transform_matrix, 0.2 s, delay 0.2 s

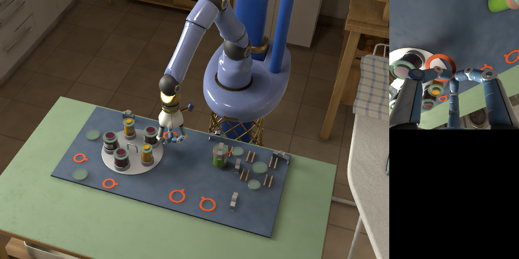R 480 -125 124, 10 5 -99, 89 44 11, 6, tips 0 -12 134, 8 5 133, -9 5 133. Base. Camera 1719 328 1537, -67 -20 -72, -31 95 3
matrix: -0.442 0.892 0.095 0.480 0.897 0.439 0.053 -0.125 0.005 0.109 -0.994 0.124; gripper: 0.006; thumb: 0.000 -0.012 0.134; index: 0.008 0.005 0.133; middle: -0.009 0.005 0.133
base: 0.000 0.000 0.000

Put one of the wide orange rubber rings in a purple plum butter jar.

matrix: -0.443 0.889 0.113 0.453 0.897 0.440 0.055 -0.207 -0.001 0.126 -0.992 0.122; gripper: 0.000; thumb: 0.000 -0.006 0.130; index: 0.007 0.001 0.131; middle: -0.008 0.001 0.131
